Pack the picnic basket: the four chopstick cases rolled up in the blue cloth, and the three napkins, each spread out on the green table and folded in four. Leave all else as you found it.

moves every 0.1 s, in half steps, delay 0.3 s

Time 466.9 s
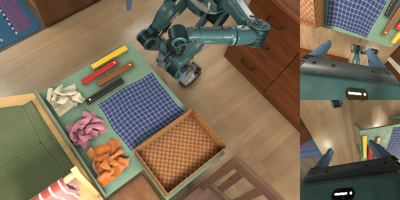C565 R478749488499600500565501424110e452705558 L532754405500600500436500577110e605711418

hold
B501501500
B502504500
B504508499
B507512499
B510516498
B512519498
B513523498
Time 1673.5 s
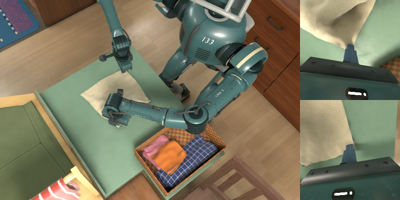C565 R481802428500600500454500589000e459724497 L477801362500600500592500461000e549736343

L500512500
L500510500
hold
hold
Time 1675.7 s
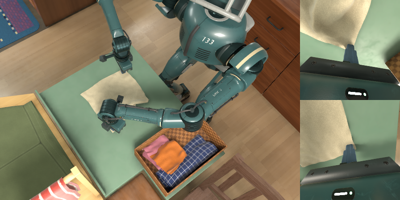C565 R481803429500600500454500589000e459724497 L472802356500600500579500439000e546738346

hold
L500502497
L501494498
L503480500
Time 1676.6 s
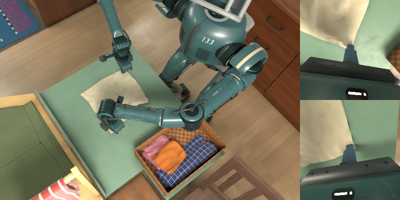C565 R481803429500600500454500589000e459724497 L472798355500600500576500434000e546737346

L539496531501506498500
L539498531501506498500
L538500533501506498500
L536504532500506500500
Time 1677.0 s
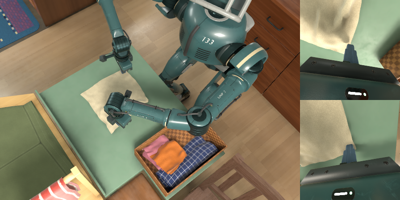C565 R481803429500600500454500589000e459724497 L480796361499600500573500432000e551734340

L535510533500506500500
L532516534501504498500
L526520532501504498500
L521520525500504500500e500500500
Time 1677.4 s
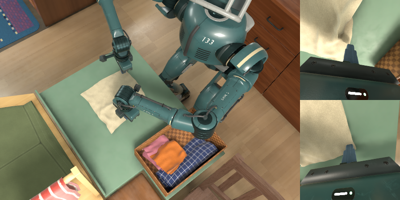C565 R481803429500600500454500589000e459724497 L488796368500600500570500428000e555733337

L516514519500504500500
L509508512
hold
hold
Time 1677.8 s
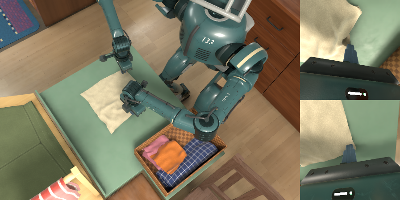C565 R481803429500600500454500589000e459724497 L494800375500600500567500426000e557734336

hold
L499502502
L499506502
L499510502
L500512500
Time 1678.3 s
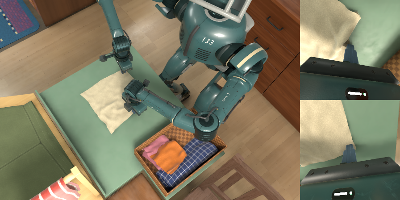C565 R481803429500600500454500589000e459724497 L495801376500600500567500426000e557734336

L500512500
L500512500
hold
L500508500
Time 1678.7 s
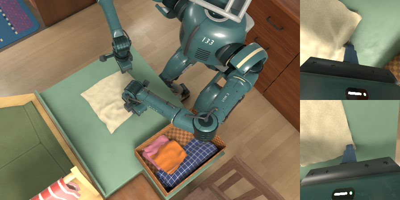C565 R481803429500600500454500589000e459724497 L495802376500600500567500426000e556735336

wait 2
L501506498
L504506495
L506506495
L509506492
L509504492
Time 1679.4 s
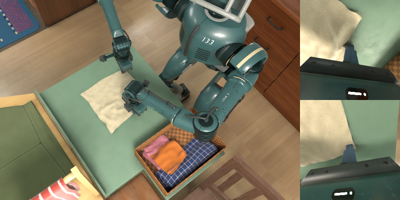C565 R481803429500600500454500589000e459724497 L495802376499600500567500426000e557735336

L509506492
L509506492
L509506492
L509506492
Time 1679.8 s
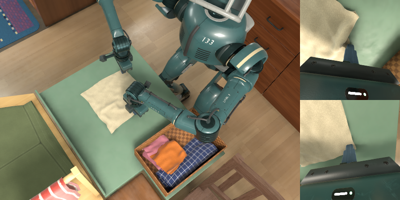C565 R481803429500600500454500589000e459724497 L496802375499600500567500426000e558735335

L507506490
L507504490
L509506492
L508506493
